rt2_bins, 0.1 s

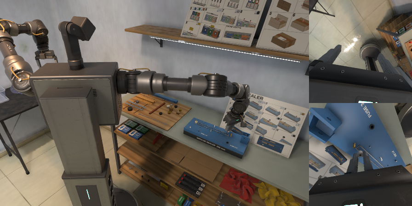R 111 -809 104, 20 8 -98, -37 93 0, 16. L 534 380 359, 0 0 -100, 0 -100 0, 110. Base. Camera -819 -331 864, 86 -2 -52, -3 -100 -1

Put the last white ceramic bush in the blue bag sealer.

0 125 124 128 128 128 128 225 128 128 128 128 128 128 0 128 128 128
